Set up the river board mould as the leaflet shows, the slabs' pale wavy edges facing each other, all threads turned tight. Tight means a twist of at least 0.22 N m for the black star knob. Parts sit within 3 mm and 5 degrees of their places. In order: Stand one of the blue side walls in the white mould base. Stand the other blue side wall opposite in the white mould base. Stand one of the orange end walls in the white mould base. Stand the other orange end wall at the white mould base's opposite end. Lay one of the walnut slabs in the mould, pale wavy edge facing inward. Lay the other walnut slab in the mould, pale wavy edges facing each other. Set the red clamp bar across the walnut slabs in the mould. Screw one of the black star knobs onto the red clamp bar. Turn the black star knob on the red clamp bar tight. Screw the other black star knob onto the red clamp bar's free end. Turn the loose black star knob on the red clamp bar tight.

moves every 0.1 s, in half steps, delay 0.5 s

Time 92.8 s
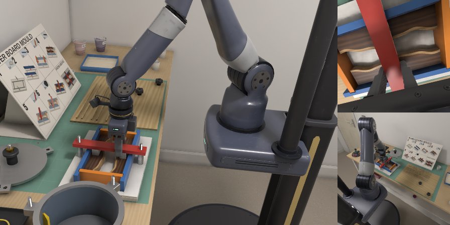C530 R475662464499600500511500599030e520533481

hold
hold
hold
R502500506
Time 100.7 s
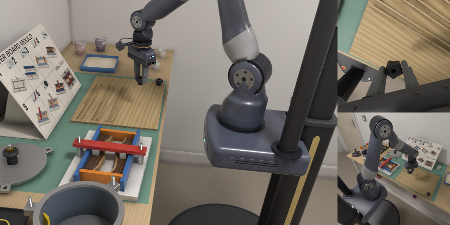C530 R485643546500600501424500566033e536524519

R507498415498432500500
R507500417498434498500
R507500417498434500500
R509500415498432500500
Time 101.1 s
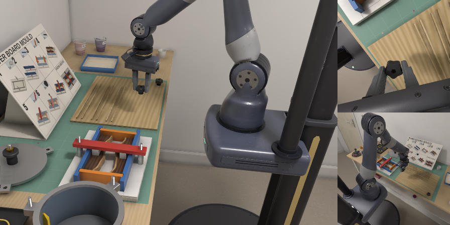C530 R486643527500600501402500520033e539521511

R509498415500432500500
R507498415500434500500
R507500415498432500500
R507500417498434498500
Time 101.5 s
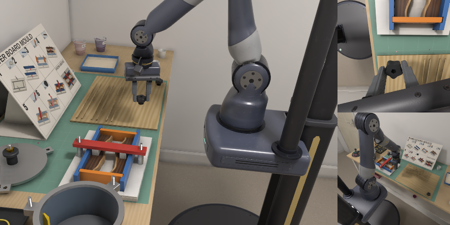C530 R488643509500600500405500469033e541520504

R507498417498434498500
R507498417498434500500
R507500419498436500500
R506504431498444500500
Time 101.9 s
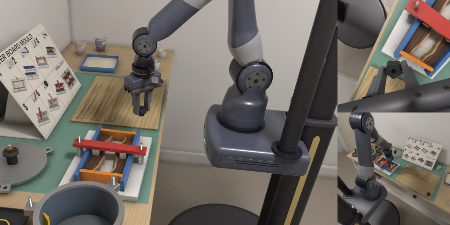C530 R489643489500600501434501425033e542520497

R506508445498454500500
R503514466500472500500
R501518484500488500500
R500512498
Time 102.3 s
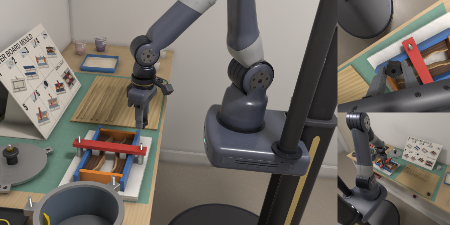C530 R491643471500600501479501402033e542521490

hold
hold
hold
hold
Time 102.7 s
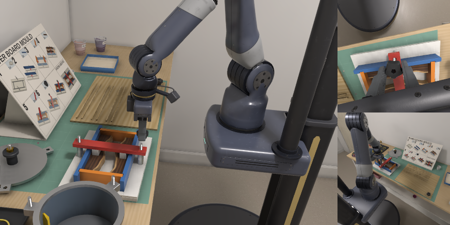C530 R492646462500600501503501400033e539522485

hold
hold
R500500504
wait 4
R500504502
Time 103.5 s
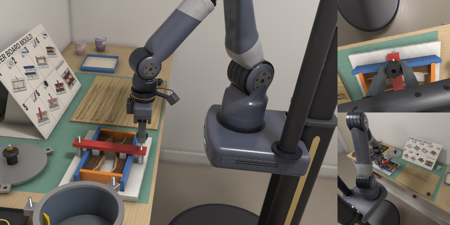C530 R492647462500600500503500400033e538522485

R500508502
R500510500
R500510500
R500510502498500502500
R500510502
R502510502
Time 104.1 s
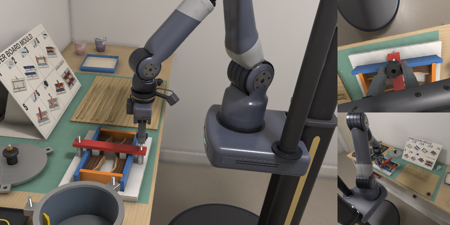C530 R491648463500600500503500400033e538523485

R500510502
R500510502
R500508502
R502508500
